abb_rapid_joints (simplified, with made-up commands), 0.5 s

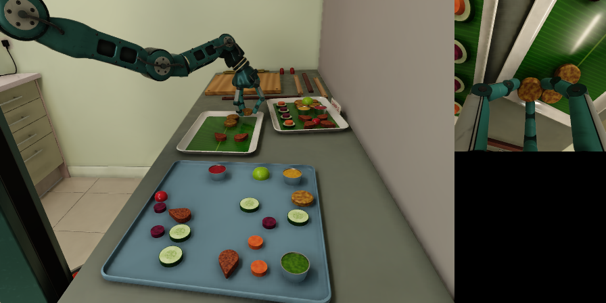R joints -20 56 45 -30 -74 -130, 673 166 43, 0 0 -100, -89 47 0, 41, tips 0 -29 152, 25 15 152, -25 14 152. Torso joints 585. Base. Camera 287 -838 427, 25 85 -46, 95 -32 -6
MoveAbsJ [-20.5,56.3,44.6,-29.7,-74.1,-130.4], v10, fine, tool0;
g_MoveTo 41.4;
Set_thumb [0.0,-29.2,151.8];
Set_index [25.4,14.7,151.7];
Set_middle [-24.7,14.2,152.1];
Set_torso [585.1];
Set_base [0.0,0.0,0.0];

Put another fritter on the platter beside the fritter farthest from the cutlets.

MoveAbsJ [-20.6,55.6,41.2,-30.8,-70.3,-128.0], v50, fine, tool0;
g_MoveTo 26.4;
Set_thumb [0.0,-25.6,150.8];
Set_index [20.0,11.6,149.8];
Set_middle [-18.4,11.3,150.0];
